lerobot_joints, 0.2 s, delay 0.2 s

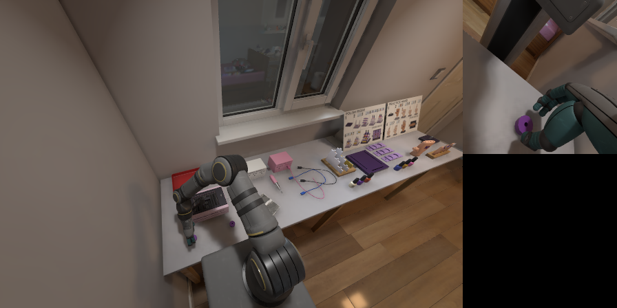R joints -4 62 32 95 -7 58 -136, 313 219 42, 0 -1 -100, -98 18 0, 36, tips 13 16 104, 20 64 105, 5 64 105. Torso joints 583. Base. Camera 17 133 819, 68 -24 -70, -33 -94 0
{"j1.pos": -4.5, "j2.pos": 62.1, "j3.pos": 32.0, "j4.pos": 94.9, "j5.pos": -7.0, "j6.pos": 58.3, "j7.pos": -135.5, "grip.pos": 44, "thumb_x.pos": 13.0, "thumb_y.pos": 16.0, "thumb_z.pos": 104.3, "index_x.pos": 20.2, "index_y.pos": 63.8, "index_z.pos": 105.4, "middle_x.pos": 5.3, "middle_y.pos": 64.4, "middle_z.pos": 105.1, "t1.pos": 583.4, "forward.pos": 0.0, "left.pos": 0.0, "turn_left.pos": 0.0}

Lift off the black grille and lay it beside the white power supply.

{"j1.pos": 13.8, "j2.pos": 44.5, "j3.pos": 38.4, "j4.pos": 117.9, "j5.pos": 18.7, "j6.pos": 34.0, "j7.pos": -115.8, "grip.pos": 40, "thumb_x.pos": 12.9, "thumb_y.pos": 16.5, "thumb_z.pos": 105.0, "index_x.pos": 19.7, "index_y.pos": 61.9, "index_z.pos": 105.9, "middle_x.pos": 5.4, "middle_y.pos": 62.0, "middle_z.pos": 105.6, "t1.pos": 582.9, "forward.pos": 0.1, "left.pos": 0.2, "turn_left.pos": 0.0}
